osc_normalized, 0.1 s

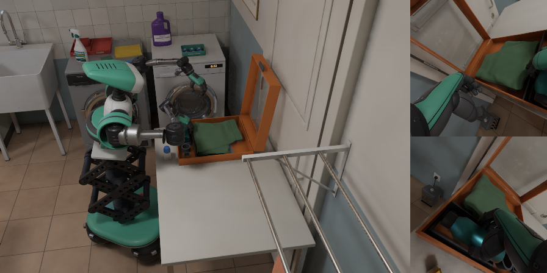R 412 87 57, -3 -2 -100, 100 4 -3, 50, tips 15 13 124, 21 78 125, 4 78 125, -13 78 122, -28 81 109. L 515 261 203, 0 -1 -100, -84 54 -1, 31, tips 15 -24 124, 21 -70 125, 4 -70 125, -12 -70 121, -28 -72 109. Base. Camera 370 -1726 1418, 7 78 -62, 99 -10 -1

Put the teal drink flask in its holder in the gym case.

[0.000, 0.000, -0.011, 0.000, 0.000, 0.000, 0.27, 0.000, 0.000, 0.000, 0.000, 0.000, 0.000, 0.000, 0.000, 0.000, 0.000, 0.000, 0.000, 0.000, 0.000, 0.000, 0.000, 0.000, 0.000, 0.000, 0.000, 0.000, 0.35, 0.000, 0.000, 0.000, 0.000, 0.000, 0.000, 0.000, 0.000, 0.000, 0.000, 0.000, 0.000, 0.000, 0.000, 0.000, 0.000, 0.000, 0.000]
